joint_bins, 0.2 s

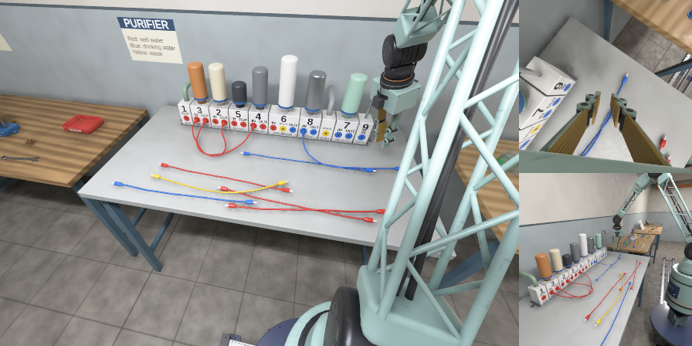R joints 43 28 113 -22 31 72, 514 -547 127, -2 -25 -97, -99 13 -1, 27. Torso joints 19. Base. Head -24 45. Camera 55 177 651, 65 -29 -70, -41 -91 0

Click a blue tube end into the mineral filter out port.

140 131 125 126 132 152 39 128 128 128 128 128 128
